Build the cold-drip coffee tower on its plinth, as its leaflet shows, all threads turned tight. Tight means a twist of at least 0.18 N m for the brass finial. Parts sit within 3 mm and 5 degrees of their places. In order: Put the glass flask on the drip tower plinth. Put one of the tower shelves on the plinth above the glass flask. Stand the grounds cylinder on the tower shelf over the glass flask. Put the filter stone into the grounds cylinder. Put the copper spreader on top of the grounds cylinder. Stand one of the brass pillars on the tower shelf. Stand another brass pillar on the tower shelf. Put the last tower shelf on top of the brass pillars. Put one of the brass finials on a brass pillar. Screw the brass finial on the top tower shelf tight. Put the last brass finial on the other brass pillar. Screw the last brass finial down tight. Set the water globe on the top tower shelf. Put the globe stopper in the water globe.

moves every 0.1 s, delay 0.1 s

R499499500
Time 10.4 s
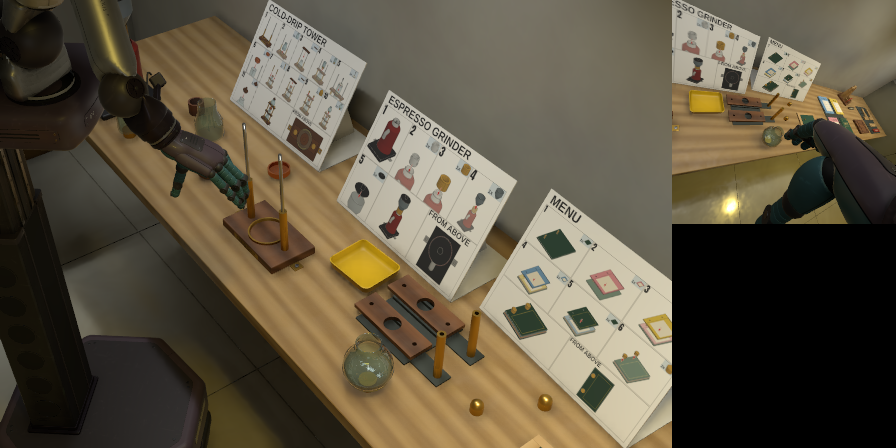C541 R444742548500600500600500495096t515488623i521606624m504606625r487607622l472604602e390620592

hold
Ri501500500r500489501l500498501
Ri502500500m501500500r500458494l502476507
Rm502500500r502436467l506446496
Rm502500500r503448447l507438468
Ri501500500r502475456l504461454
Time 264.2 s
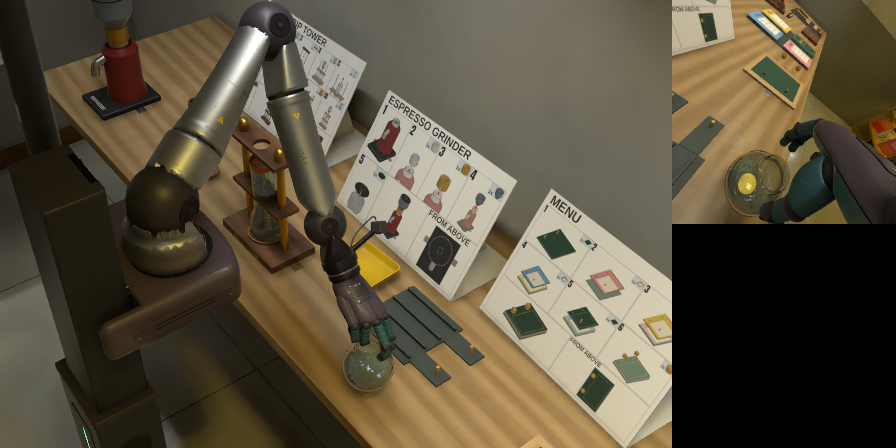C541 R514811526500600500560500420074t515501625i524590625m506591625r490540566l478539560e469687591

R499513499t500503500i500494500m500495500
Rt500503500i500495500m500495500
Rt500503500i500495500m500495500
Rt500503500i500495500m500495500
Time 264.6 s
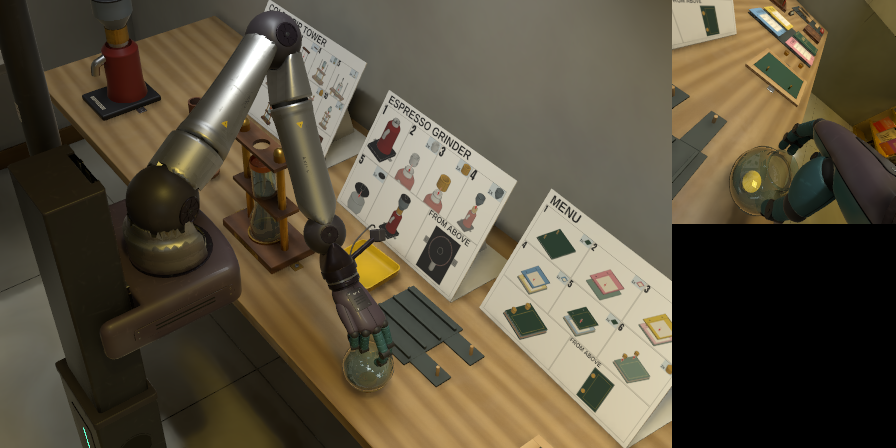C541 R514815526500600500560500420065t515504625i524584625m506585625r490540566l478539560e471692592

Rt500503500i500495500m500495500
Rt500503500i500495500m500495500
Rt500503500i500495500m500495500
Rt500503500i500495500m500495500
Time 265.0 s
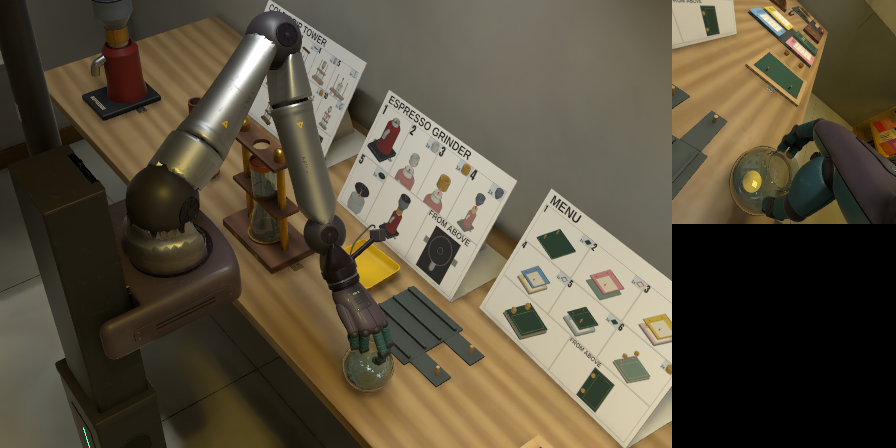C541 R514815526500600500560500420056t515508625i524578625m506579625r490540566l478539560e471692592

Rt500503500i500495500m500495500
Rt500504500i500495500m500495500
Rt500504500i500495500m500495500
Rt500500499i500498500m500495500
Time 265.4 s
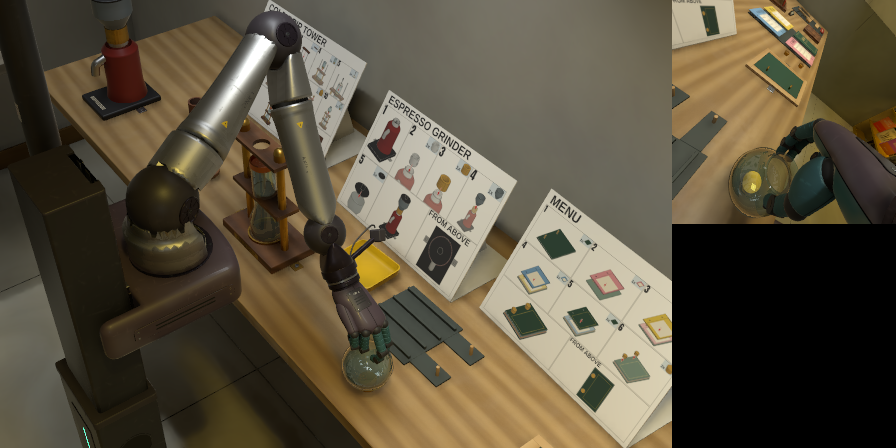C541 R514815526500600500560500420047t515511625i524573625m506573625r490540566l478539560e471692592

Rt500505499m500498499
Rt501514499i499495499m500496498r500501498l501501498
Rt501522497i499492498m500493497r500500497
Ri499491498m500491497l501500497
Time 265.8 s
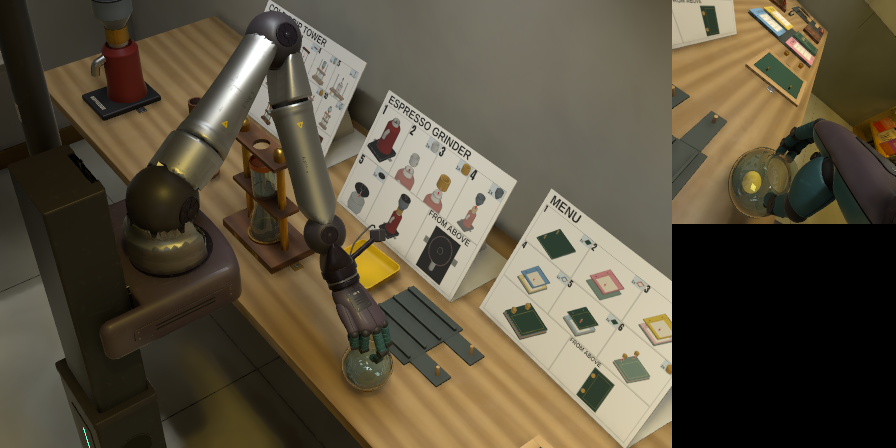C541 R514815526500600500560500420045t515512624i524572625m506572625r490540565l479539559e471692592

R500494499t501522497i499488498m500488497r500500497l500500497
R500484499t501521497r500500497
R499469501500499500500r500500497l500500498
R498454504500498500500r500500497l501501498
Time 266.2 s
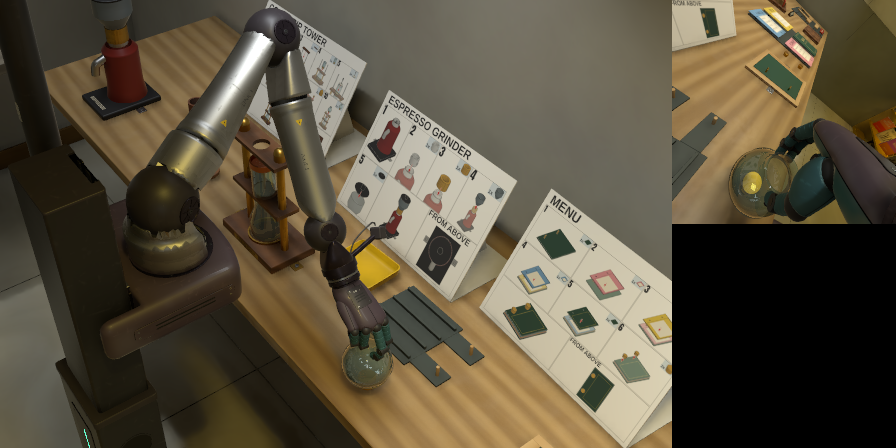C541 R514812526500600500560500420043t515513624i524571626m507572625r490540561l479540555e470691592

R496443511500495500500
R495437519500491500500i498489497r500501497l500501498
R492438529500487500500
R489442537500484500500t502522496l500500498
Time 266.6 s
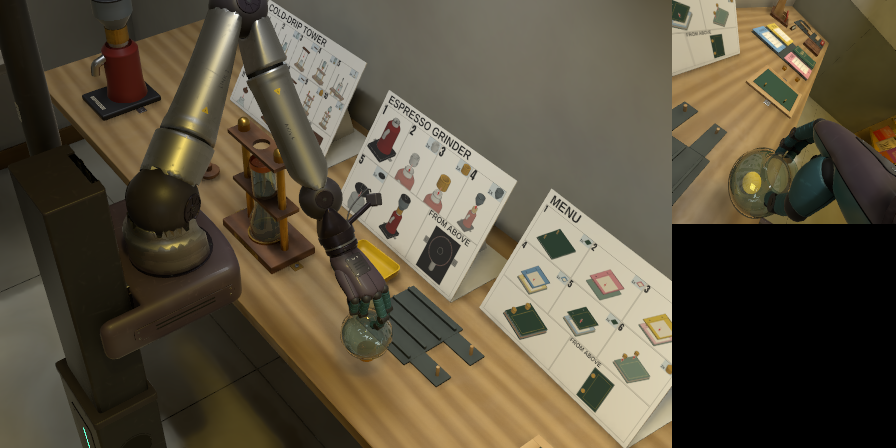C541 R513794530501600500565499424043t515513624i524571626m507571625r490540558l479541553e457675589

R487448544500481500500e423461479
R486453550500479500500r499501499l500501499
R486458553500477501500
R486463555500476501500
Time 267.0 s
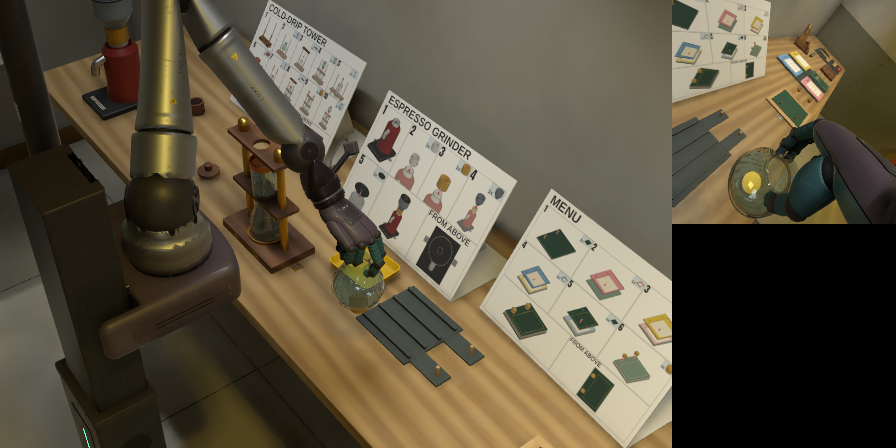C541 R509777546501600500580499440043t515513624i524571625m507571625r490541557l478541552e432661582

R485468556500475500500r500502499l500500499
R485472557500475500500
R485474557500475500500
R485476557500476500500
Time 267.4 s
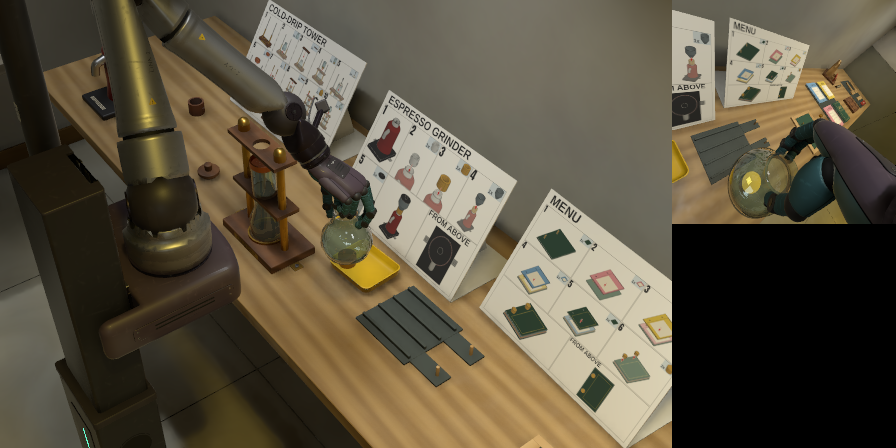C541 R504766565500600499594499465043t515513624i524571625m507571625r490543556l478542551e414655571

R486477557501475500500
R485479557501475501500
R485479557501475501500
R485479557500475501500
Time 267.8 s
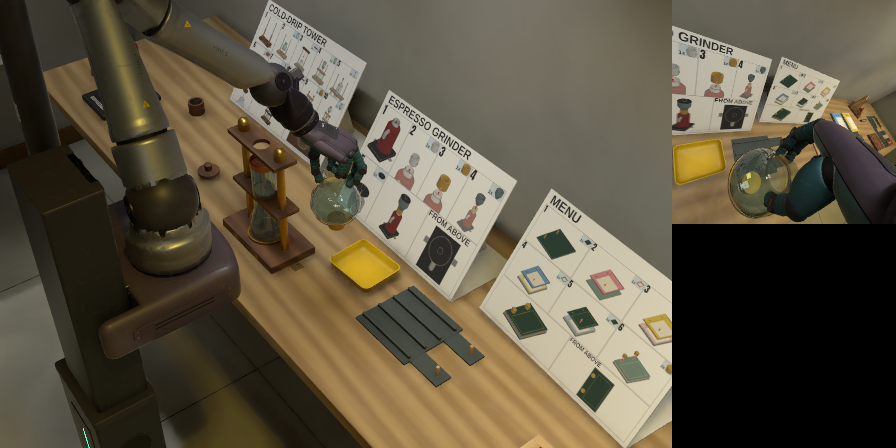C541 R498759584500600500600500493043t515513624i524571625m507571625r490543556l478542551e407650562

R485478558500475500500
R485478558500475500500
R484478557501476500500
R484478556501476500500
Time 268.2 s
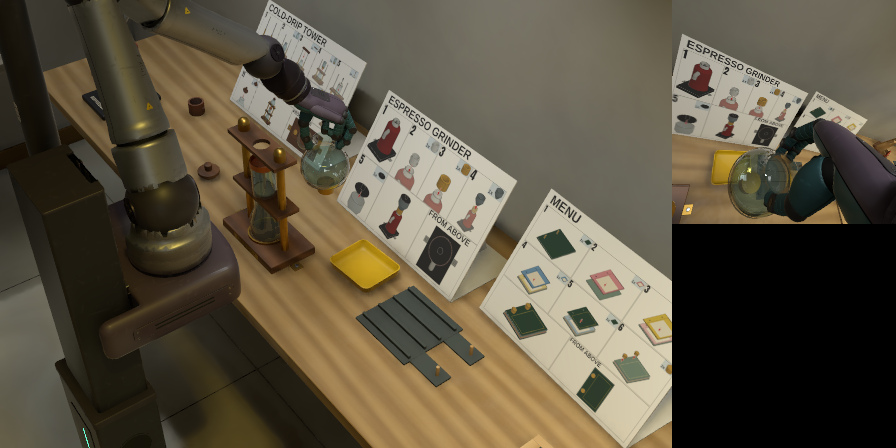C541 R493752603500600499598500522043t515513624i524571625m507571625r490543556l478542551e408647555

R484477555501476500500
R483477554501475501500
R481476553501475501500
R479475551501475501500
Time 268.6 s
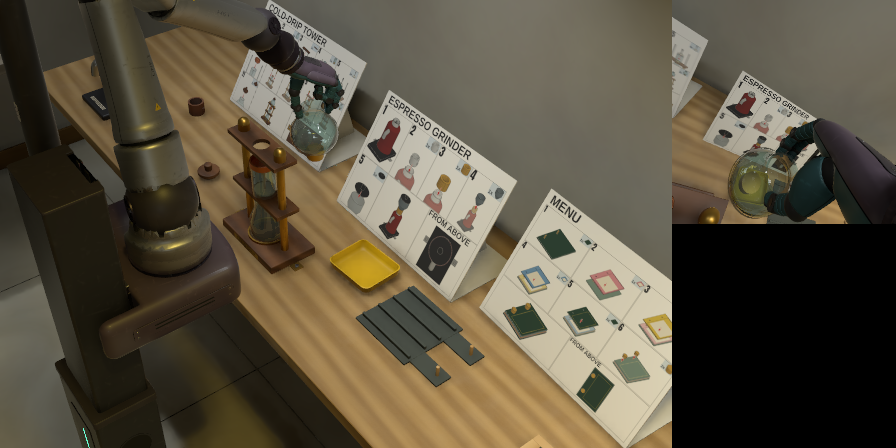C541 R487745622500600499588501548043t515513624i524571625m507571625r490543556l478542551e414644552

R475473549501476500500
R471472544501476500500
R466472532500479500500
R462473515500484500500
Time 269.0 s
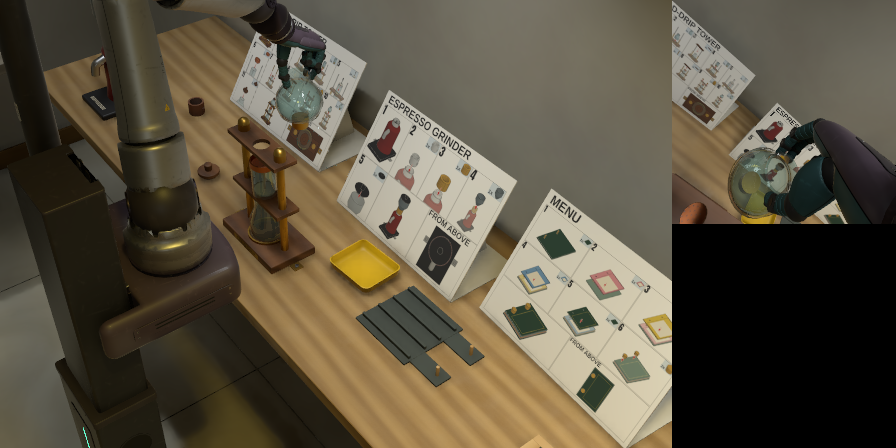C541 R478737639500600499571501571043t515513624i524571625m507571625r490543556l478542551e420643551

R459480497500490501500
R457491483501495501500
R462507477
R471525479
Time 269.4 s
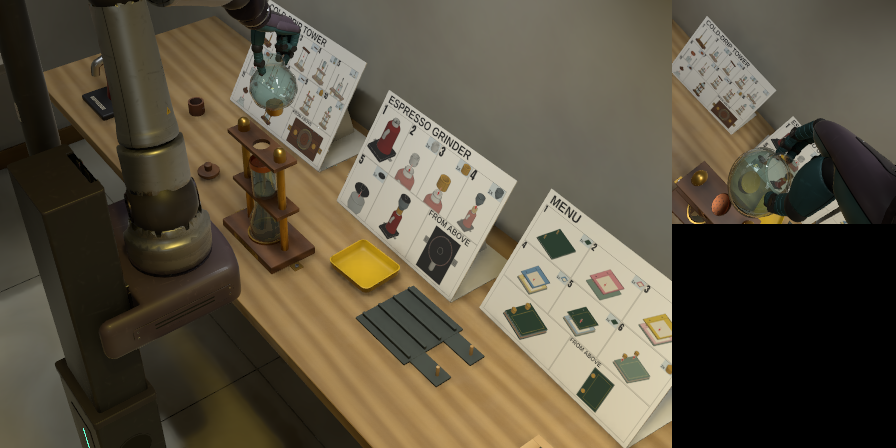C541 R465731638499600499562501578043t515513624i524571625m507571625r490543556l478542551e421640542

R482534486
R490534492
R496525496
R498514497t503522496m499489496
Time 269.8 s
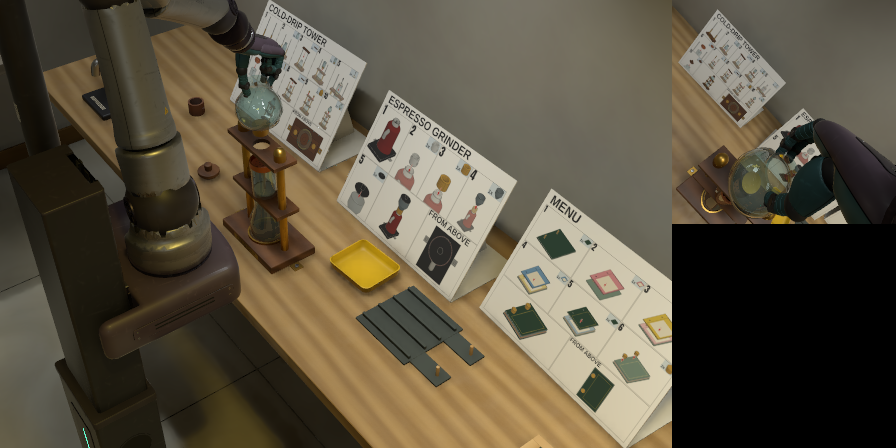C541 R459741634499600500562501579043t515513624i524571625m507571625r490543556l478542551e419640541

R500505498500500500500
hold
hold
hold
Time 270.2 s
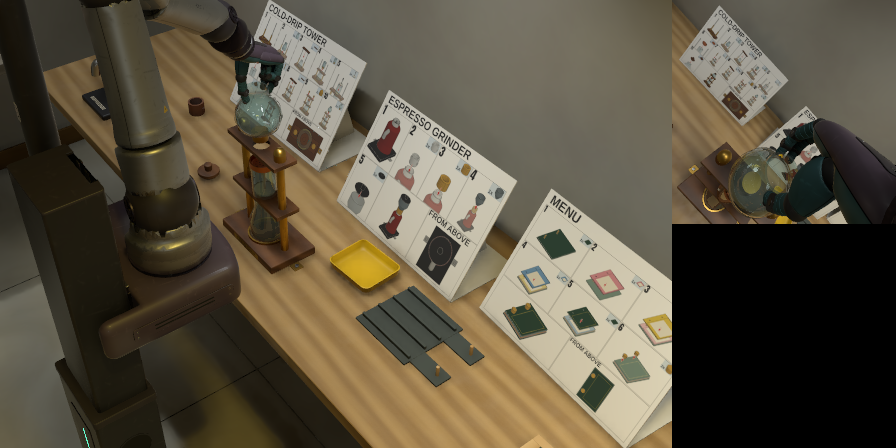C541 R459744634499600499562501579043t516513624i524571625m506571625r490543556l478542551e418641543

R502501499499500501500
R503505499t500522497
R503508499499499501500
R501510499499499501500
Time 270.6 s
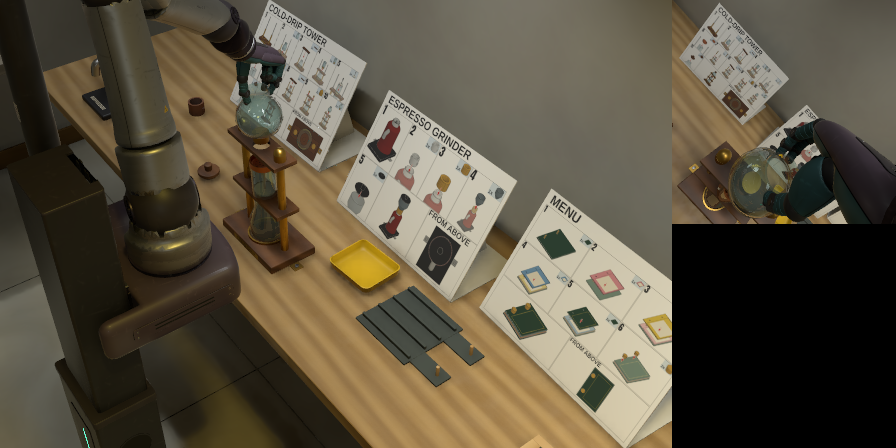C541 R459745634499600498562502579043t516513624i524571625m506571625r490543556l478542551e418641544

R501511499
R500513499
R500514499
R500513498
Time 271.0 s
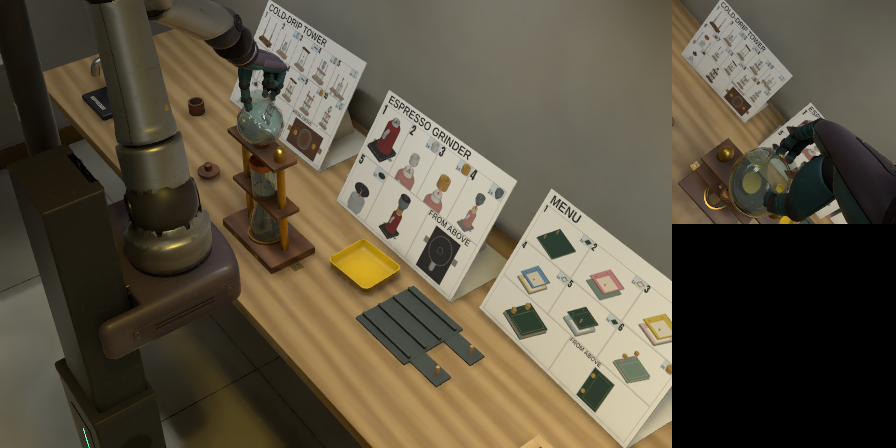C541 R459749634498600497561503579043t515513624i524571625m506571625r490543556l478542551e418642547

R500509498
hold
hold
hold
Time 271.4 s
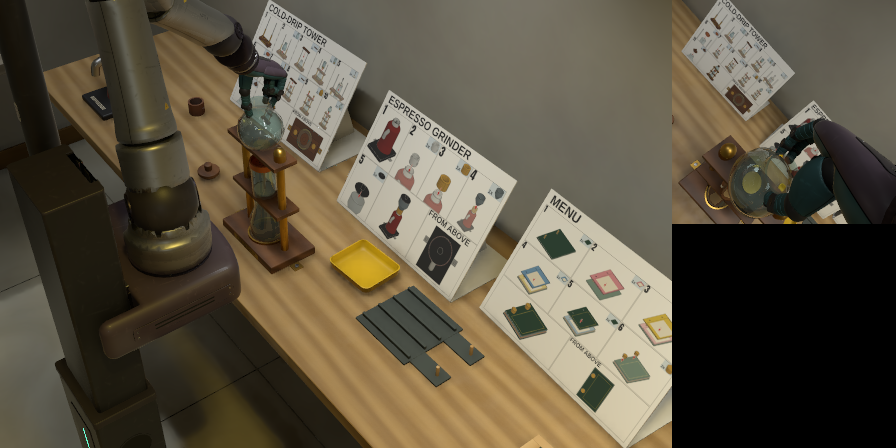C541 R459753634498600498561503579043t515513624i524571625m506571625r490543556l478542551e418643550

Rt501517498i499492498m500492498
Rt500506500i500497500m500497500
Rt500499500i500501500m500501500
Rt500497500i500503500m500503500
Rt500495500i500505500m500505500
Rt500491499i500515499m500515499r500498504l500499504
Rt500495500i500512500m500513500r500499504l500499503
Rt500501500m500508500r500498507l501498506
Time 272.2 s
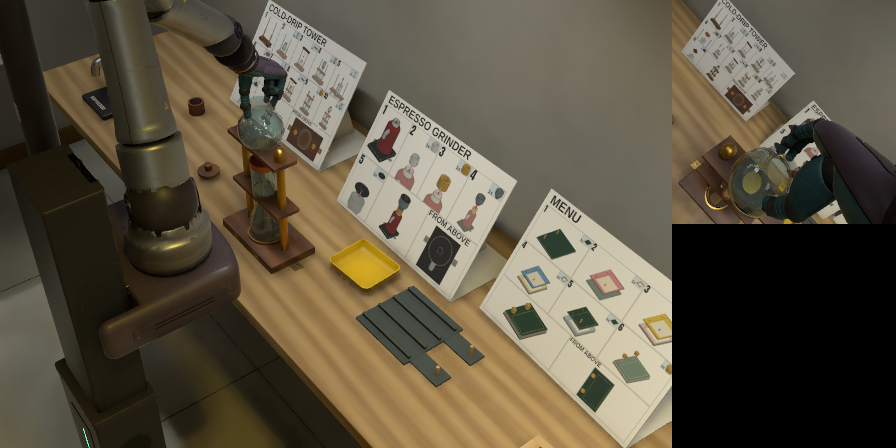C541 R459753634498600498561503579056t515507624i524578626m506578626r490543556l478541551e418643550

Ri500501500l501499503
R500492499r500500504
R500481499r500500502l500500502
R498473502r500500502
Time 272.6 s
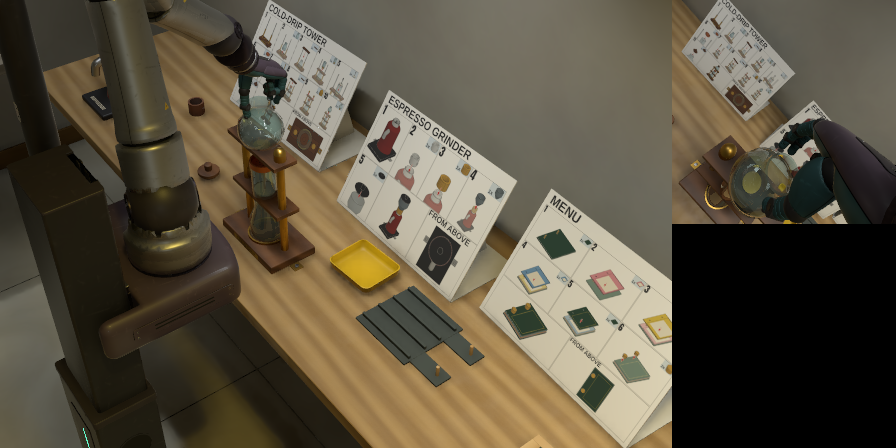C541 R459752634498600497561503579063t515507624i524586625m506586626r490541563l478539556e418643549

R493473508
R485484520r500500502l500500502
R476500533
R470516543501500499500l501500501
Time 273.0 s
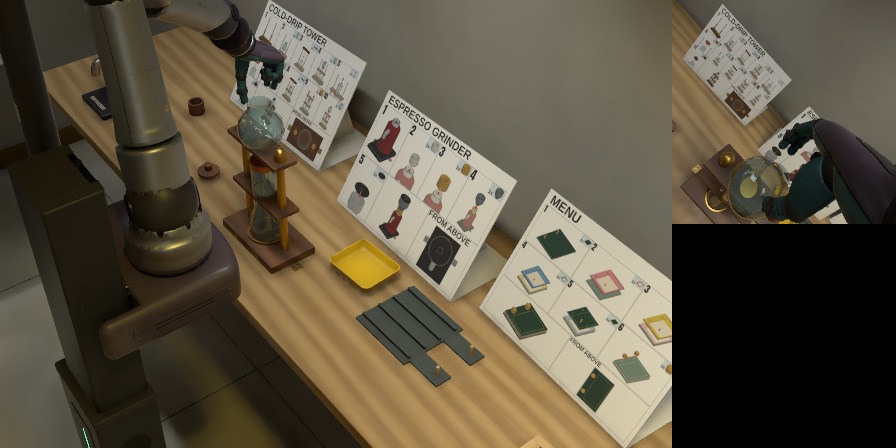C541 R457744636498600498561503579063t515508624i524585625m506586626r490541565l478539558e418642546

R466527548
R466533549
R466536548
R467537547
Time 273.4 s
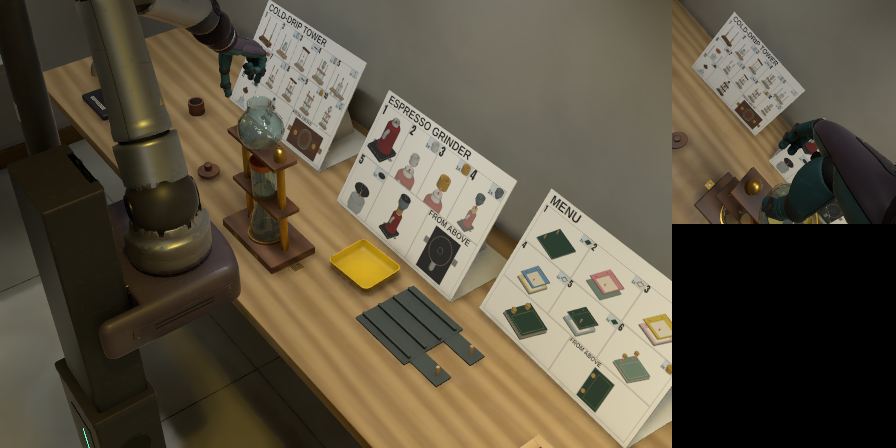C541 R448750650499600498561502579063t515508624i524585625m506586626r490541566l479539559e410649560

R467539547501500500500
R468541546
R469544544502500499500
R471547541
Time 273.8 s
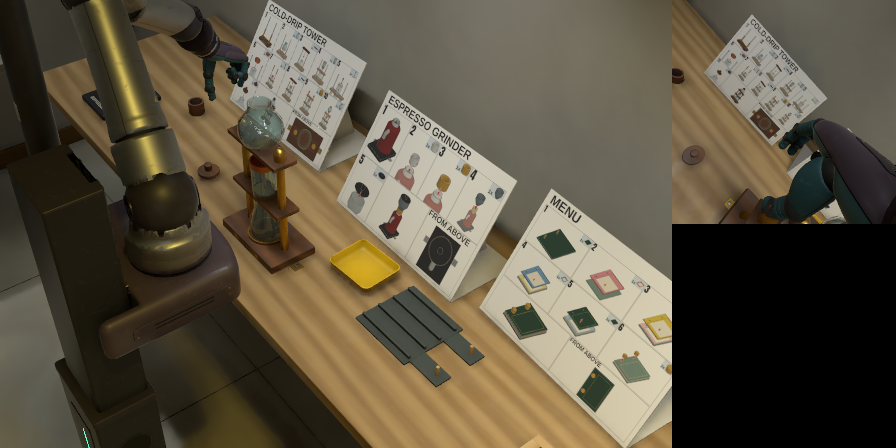C541 R435764668499600498561502579063t515508624i524585625m506586626r490541566l479539559e402661575

R472550538
R475554535
R477557532
R481560528
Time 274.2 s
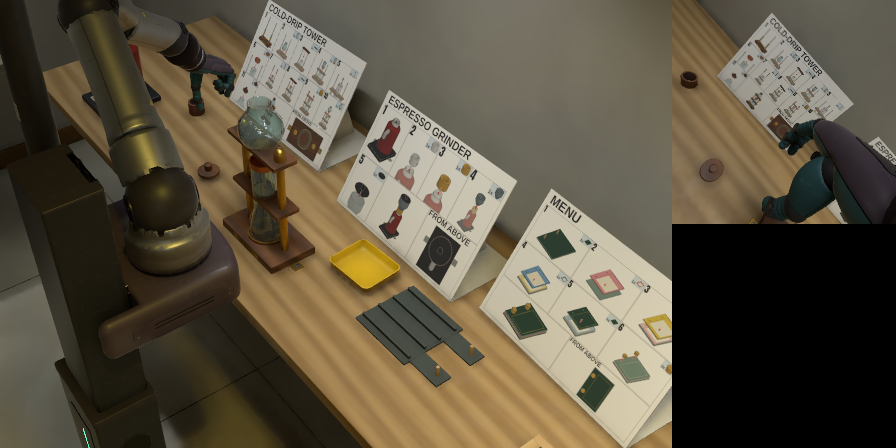C541 R426781682500600499561501579063t515508624i524585625m506586626r490541566l479539559e395678587

R483563523
R486565519
R489567515
R492565511
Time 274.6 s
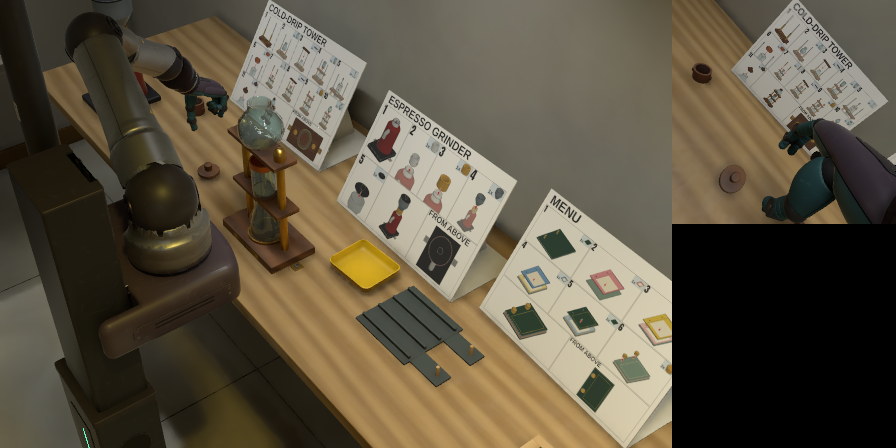C541 R420802690500600499562501579063t515508624i524585625m506586626r490541566l479539559e392698596

R495562506
R497552503
R498541501
R499527500501500500500
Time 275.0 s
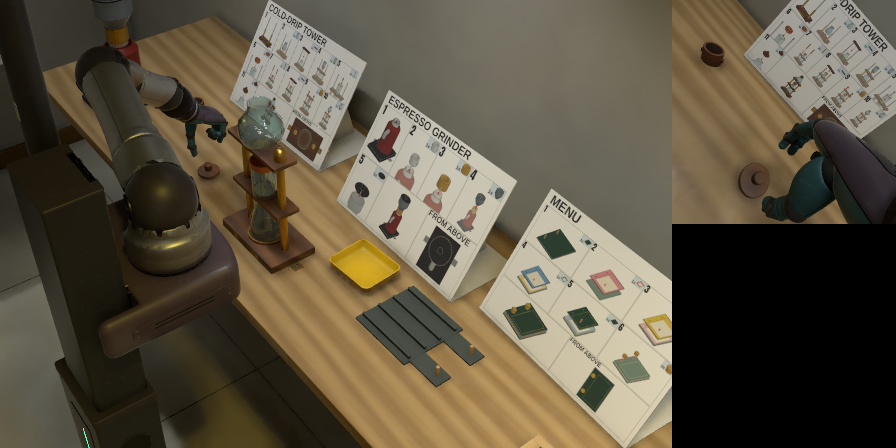C541 R417821694500600499561501579063t515508624i524585625m506586626r490541566l479539559e392717601

R499514499
hold
hold
hold
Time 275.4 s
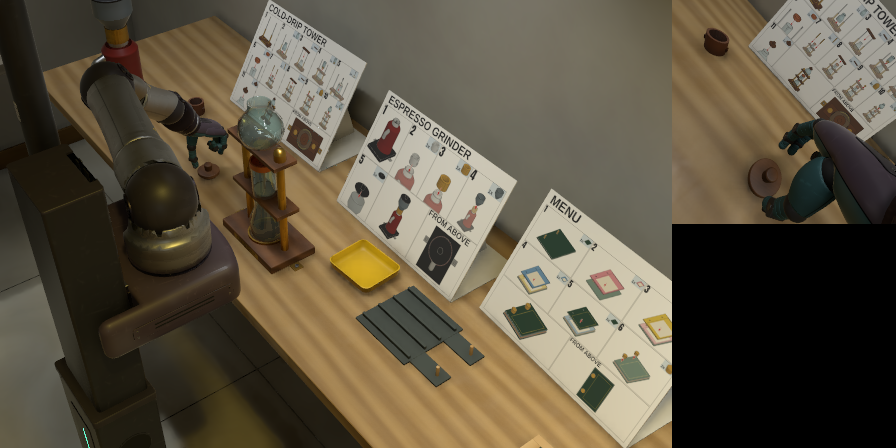C541 R417830694500600500562500579063t515508624i524585625m506586626r490541566l479539559e392723601

R500507498t500505500i500494500m500495500
R500514498
R500518498m500495500
R500516499t500504500i500495500m500495500
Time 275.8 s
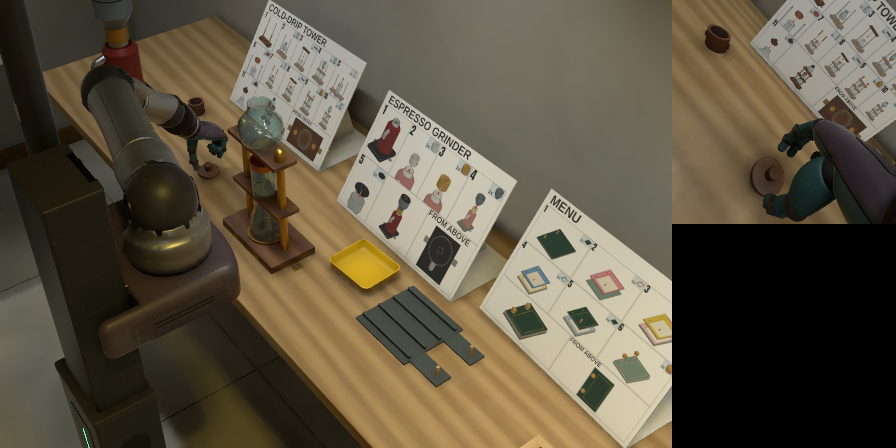C541 R417833694500600500562500579054t515511624i524580625m506582626r490541566l479539559e392725601

R500510499t500504500i500495500m500495500
Rt500504500i500495500m500495500
Rt500504500i500495500m500494500
Rt500504500i500495500m500494500
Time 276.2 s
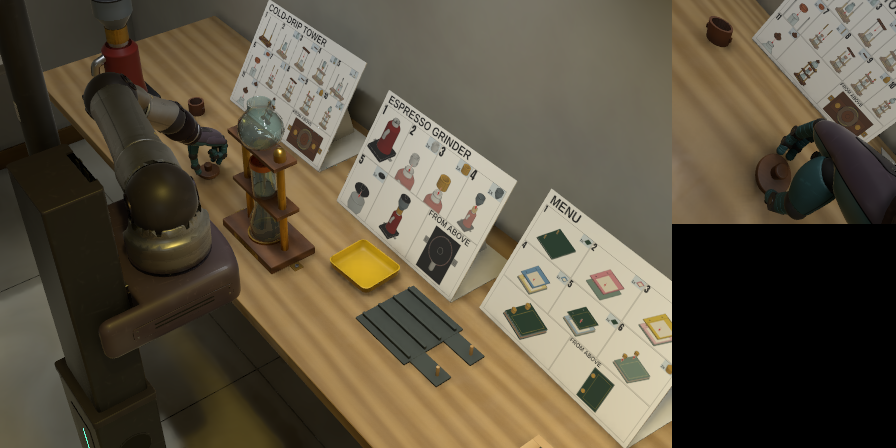C541 R417836694500600500562500579045t515516624i524575625m506576626r490541566l479539559e393729601

Rt500504500i500495500m500494500
Rt500504500i500495500m500494500
Rt500504500i500495500m500494500
Rt500505500i500495500m500494500
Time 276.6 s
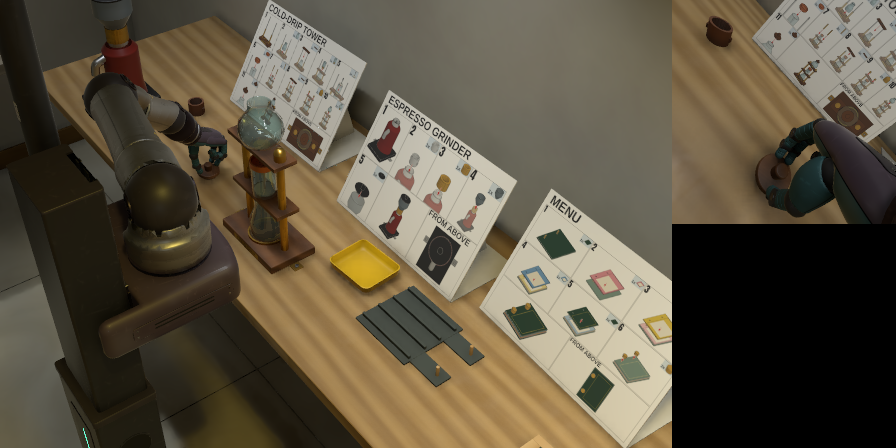C541 R417836694500600500562500579033t515520624i524569625m506568626r490541566l479539559e393729601

Rt500505500i500495500m500494500
Rt500505500i500495500m500494500
Rt500505500i500495500m500494500
Rt500505500i500495500m500494500
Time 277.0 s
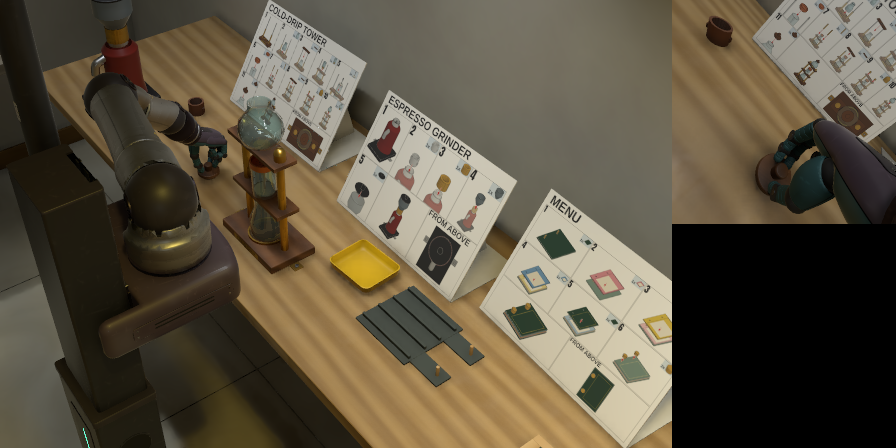C541 R417837694500600500562500579021t515526625i524563625m506561626r490541566l479539559e393729601

Rt500505500i500495500m500494500
Rt500501500i500495500m500499499
Ri500495500
Rt500506498i499498499m500496498
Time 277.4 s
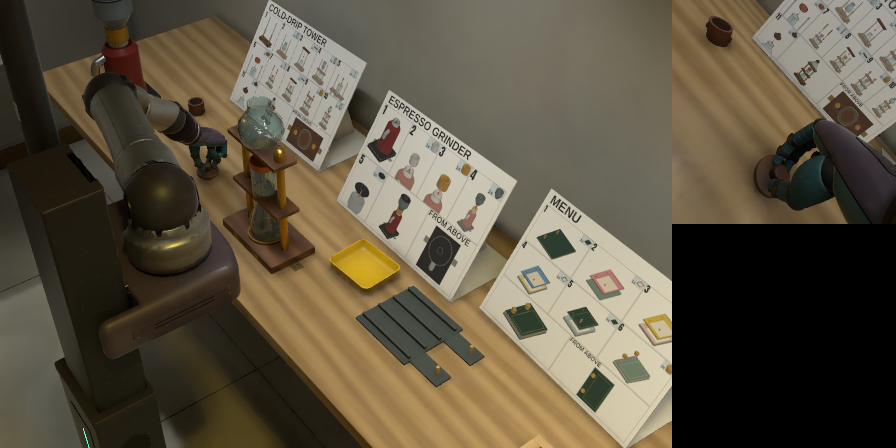C541 R417836694500600500562500579015t515528625i524558626m506558626r490541566l479539559e393729601

Rt500512497i499497498m500493498r500500497l500500498
Rt501514497
Ri499496498r500500497l501500497
Rt500511497r500500497
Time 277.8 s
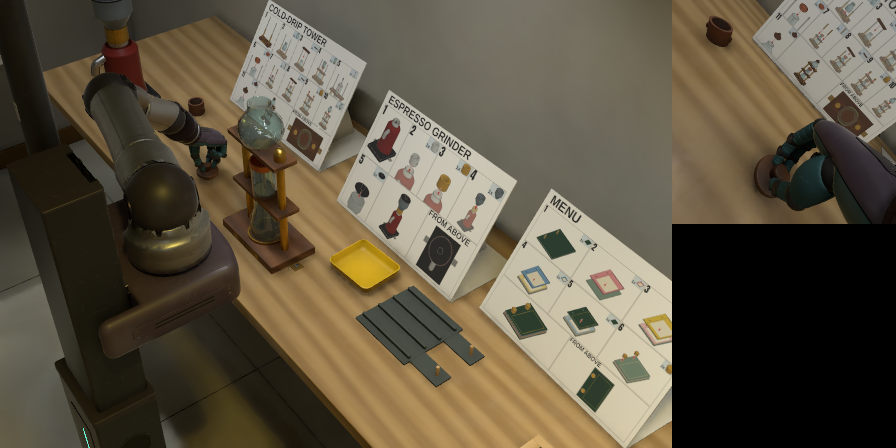C541 R417837694500600500562500579013t516530625i524558625m506557626r490541564l479539558e393729601

R500494499t500511497i499495498m500493497r500500497l501501498
R500484499r500500497l500500498
R500470499
R499456499r500500497l500500498
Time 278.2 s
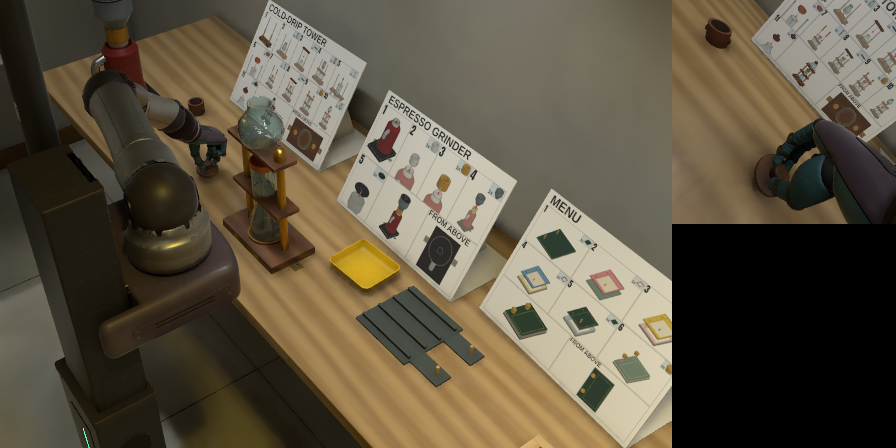C541 R417834694500600500562500579012t516530625i524558625m506557626r490541561l479540555e393728601

R500445498
R500436497
R502432496r500501498l500501498
R503430494
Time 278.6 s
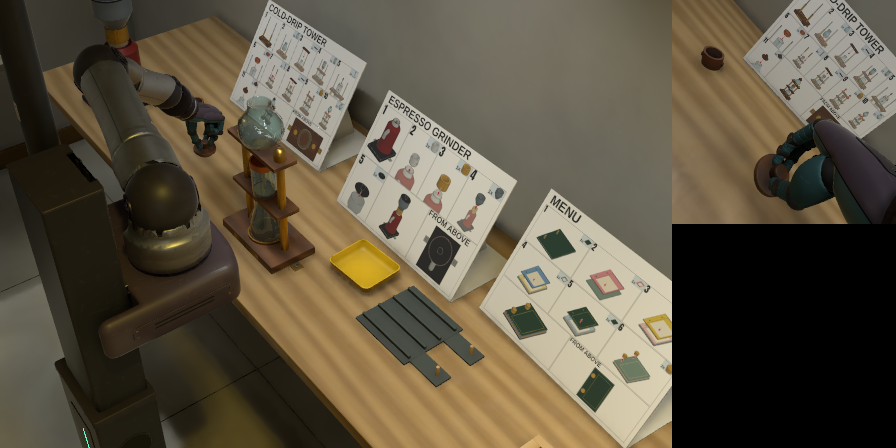C541 R417816694500600500561500579012t516530625i524558625m507557626r490541558l479540553e391714600

R505430492
R506430489500499499500r499501499l500501499
R509432485500498499500t500512497
R511433480t500513496r499501499
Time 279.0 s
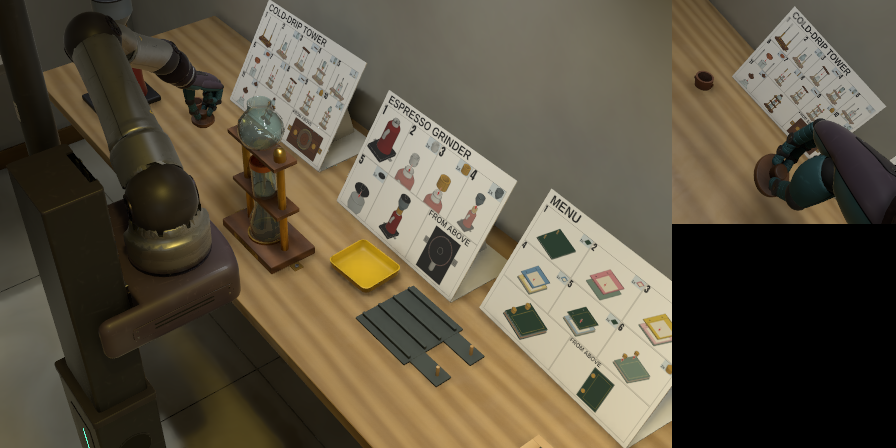C541 R419793692500600501561499579012t516530625i524558625m507557626r490542557l478541551e392695595

R515435476500497500500t500514496i498494498m499492496r500501499
R518437473500497500500
R521441468499496500500t500515496m499491496
R523444464499496500500
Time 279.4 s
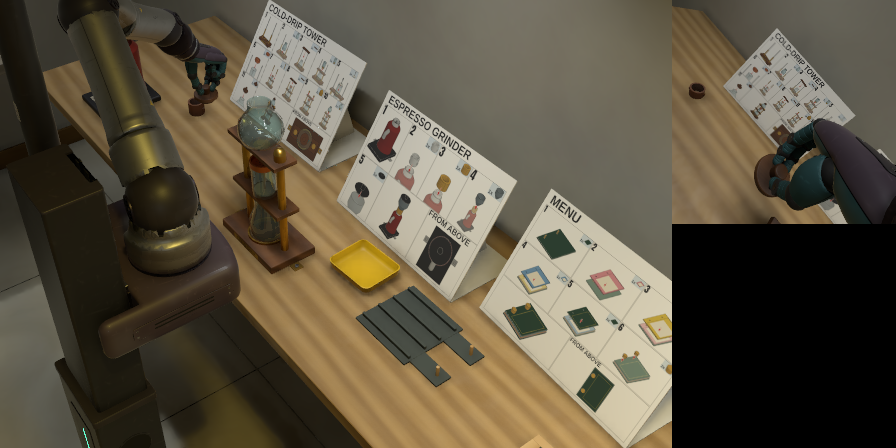C541 R424772684500600501558499581012t516530624i524558625m506557626r490543556l478542551e396676586

R526448460499495500500i499493498
R528452456500495501500
R530457453500494501500
R532461451500494500500
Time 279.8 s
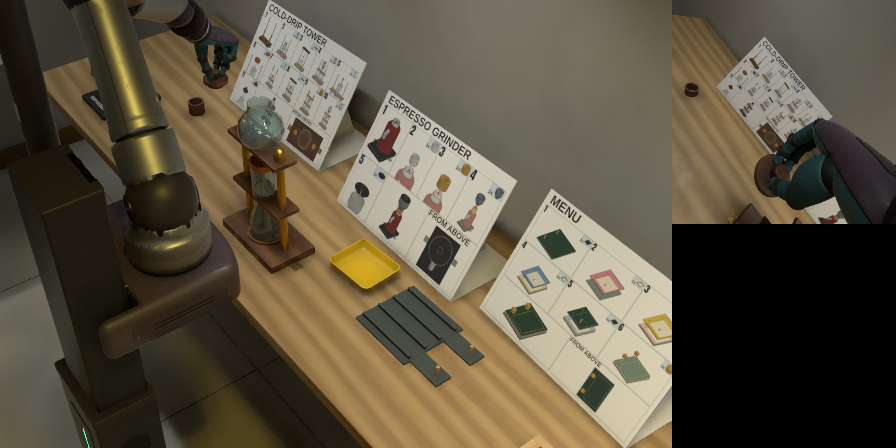C541 R433755671500600501554500584012t516530625i524558625m506557626r490543556l478542551e404659573

R533464449499494500500
R534467448499494500500
R534469447499493500500
R535472446500493500500
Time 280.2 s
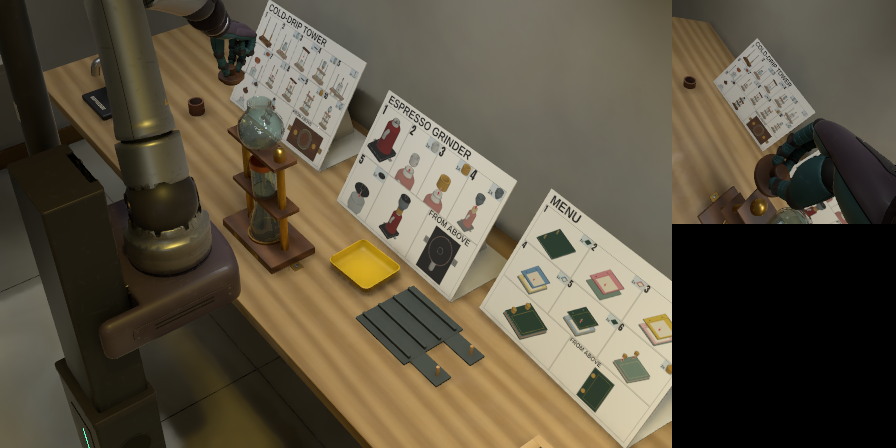C541 R444743655500600500548500588012t516530625i524558625m506557626r490543556l478542551e415647557

R534477448500494501500
R531485452500494501500
R525496461
R517507473499497500500
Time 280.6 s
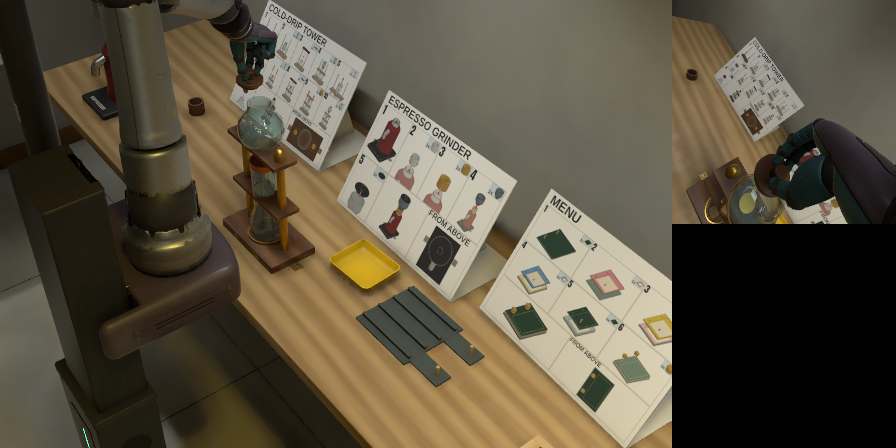C541 R456736639499600501541500591012t516530625i524558625m506557626r490543556l478542551e425640540

R509511485
R504509493
hold
hold
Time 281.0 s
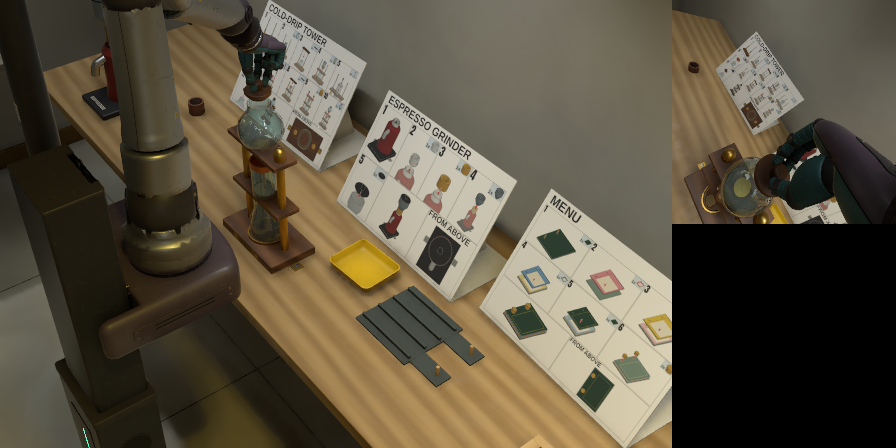C541 R459739634499600500540501592012t516530625i524558625m506557626r490543556l478542551e428639537

hold
R500499498
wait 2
R500502498500499499500
R500506498t499515496m500492497
R500509498
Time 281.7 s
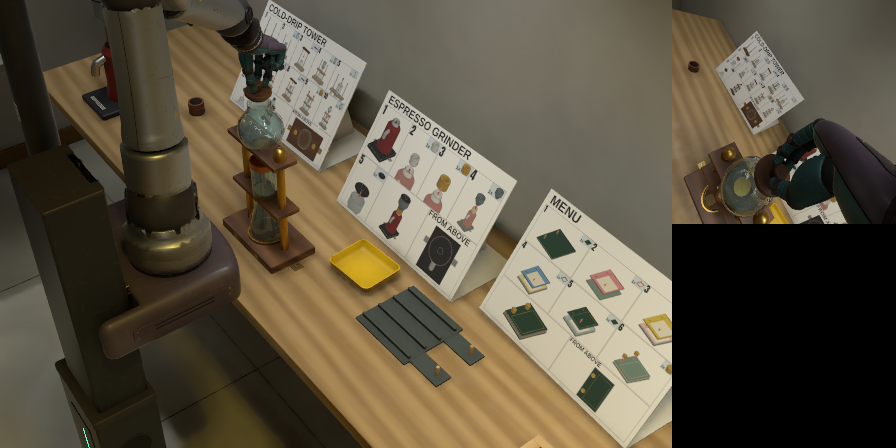C541 R459740634499600500539501592012t516530625i524558625m506557626r490543556l478542551e428639537

R500510498500500499500
R500510498
R500510498
R500507498
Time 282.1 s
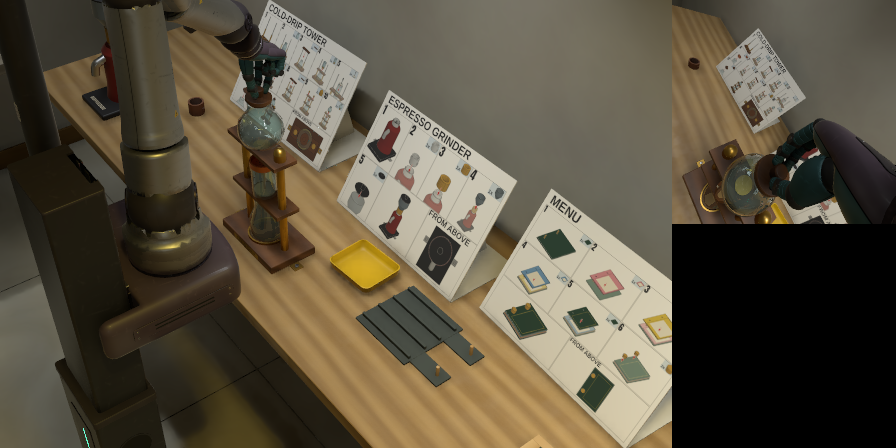C541 R459743633501600499539500592012t515530625i524558625m506557626r490543556l478542551e427639539

hold
hold
hold
hold
Rt500511497i499495499m500494497
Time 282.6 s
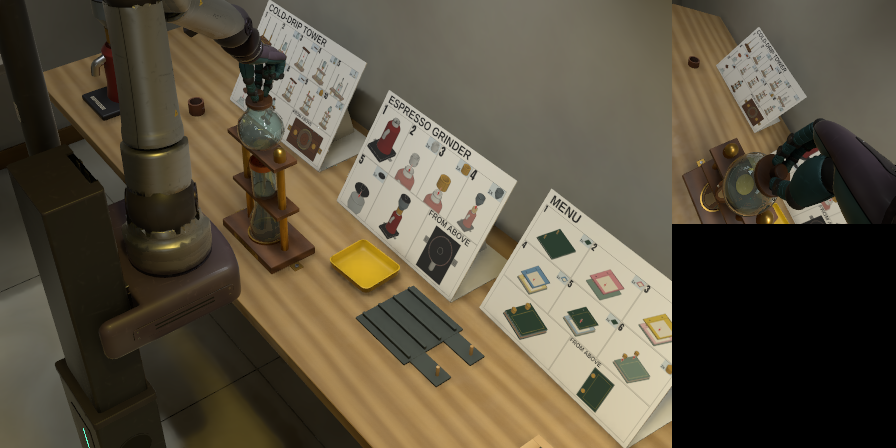C541 R459745633501600499539500592012t515530625i524558625m506557626r490543556l478542551e427640540

R500499499t500504499i500498499m500498499
Rt500499500i500501500m500501500
Rt500497500i500503500m500503500
Rt500495500i500505500m500505500
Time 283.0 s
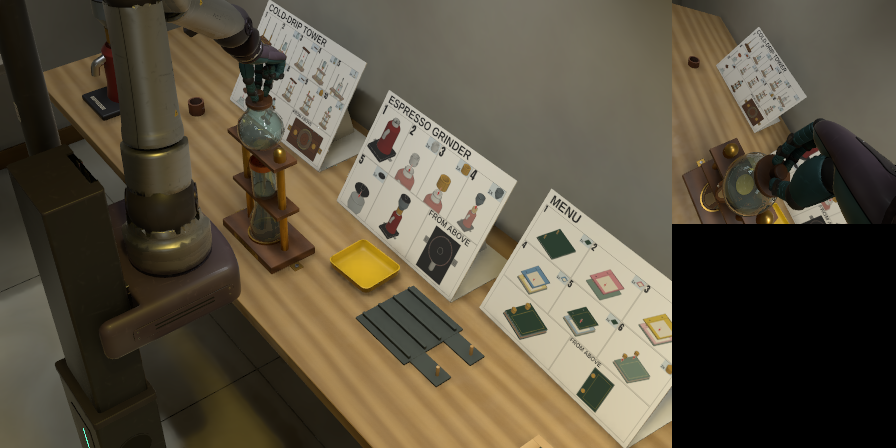C541 R459745633501600499539500592014t515529625i524558625m506558626r490543556l478542551e427640540

Rt500490500i500513500m500515499r500500503l500498504
Rt500494500i500510500m500512499r500499504l500499503
Rt500498500m500507499r500498507l501498506
Rt500502500r500499504
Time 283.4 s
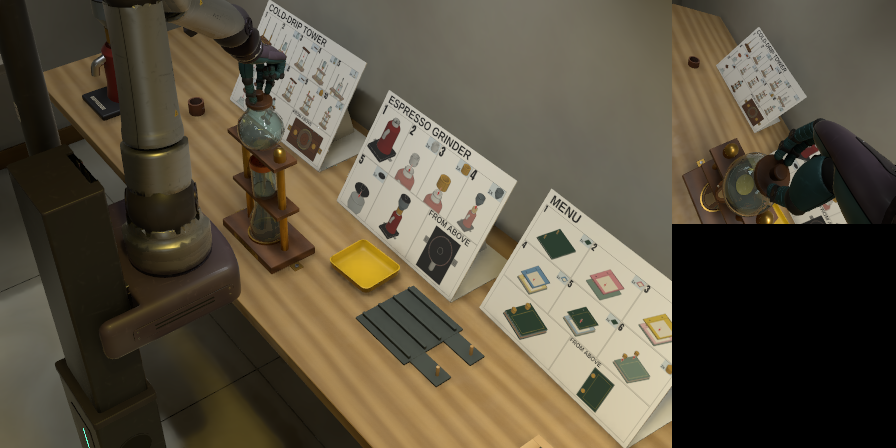C541 R459745633501600499539500592033t515521625i524569626m506570626r490542558l478540553e427640540

R500493498t500493500i500509500m500508500r500501504l500500503
R501484498r500500502l500500502
R505476495r500500502l500500502
R513474489
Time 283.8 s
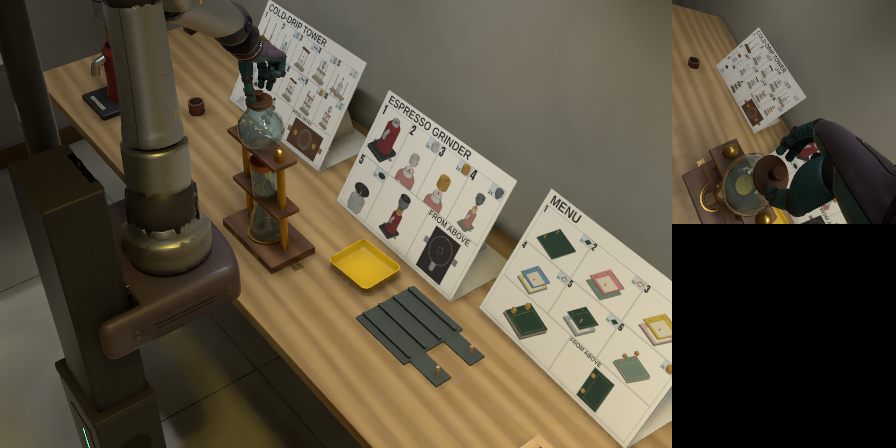C541 R459743633501600499539500592045t515517625i524577626m506577625r490542564l478540558e427639539

R525477481r500499501
R536481472r500499501
R545484466
R549486463r500500501
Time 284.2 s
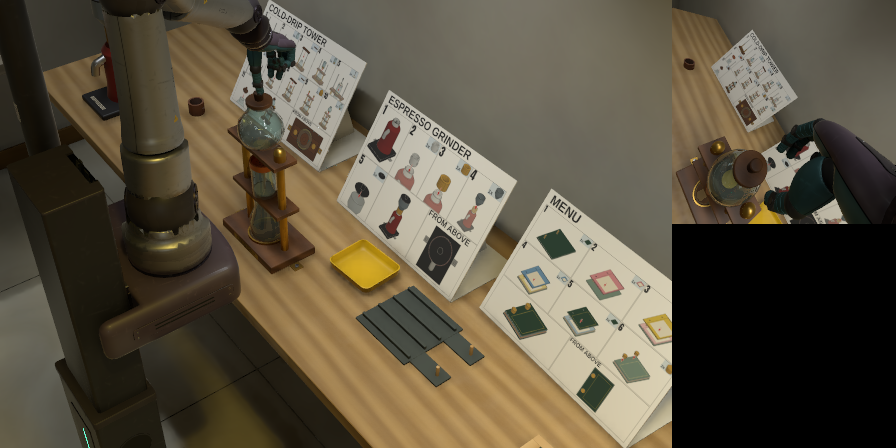C541 R466735629501600500539500592050t515514625i524579626m506579625r490541565l478539559e429638532

R548488464
R544489467
R537491472
R529493478
